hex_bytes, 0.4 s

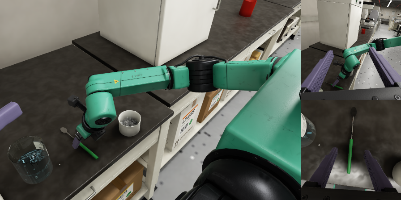R -170 587 437, -35 90 27, 62 0 78, 59. L -192 204 192, 36 7 93, 92 -20 -34, 80. Camera 651, 5 67 74, 100 -8 0

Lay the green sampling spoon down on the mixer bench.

8498045817F67FE7F72D0800800800800800800000
